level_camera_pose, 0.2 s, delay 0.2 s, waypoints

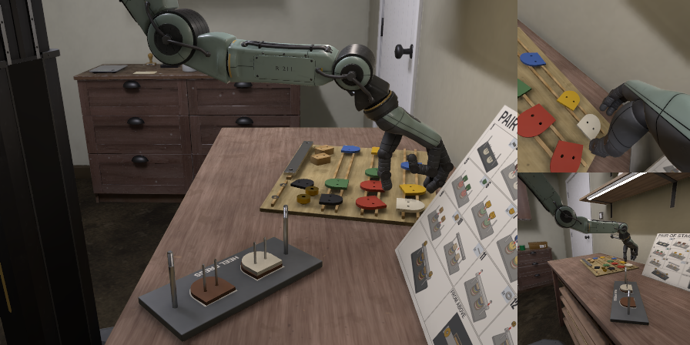R 290 377 933, -1 100 0, 100 1 -2, 64, tips 19 14 149, 31 98 150, 8 98 150, -13 49 80. Base. Camera 452, -1 35 94, 100 2 0
R573594483499600500600501498064t500500500i500500500m500500500r500500500 B500500500

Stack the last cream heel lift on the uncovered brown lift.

R574597484500600500600500499065t500499500r500500499 B500500501
